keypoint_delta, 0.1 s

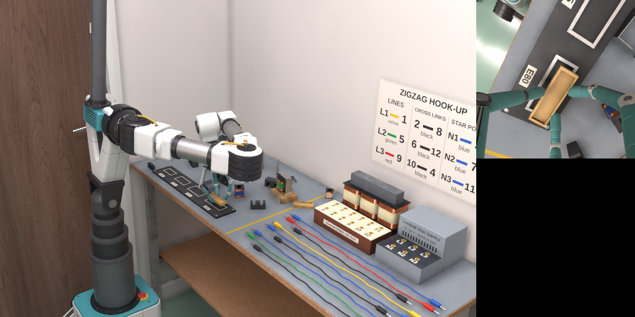R -73 997 1832, 12 99 4, 80 -12 59, 36, tips 0 -23 200, 21 13 200, -22 13 200. Base. Camera 1837, 0 42 91, 100 0 0

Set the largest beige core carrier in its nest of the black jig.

R499507500510497508486501490t500505499i497496499m502497499 B500500500
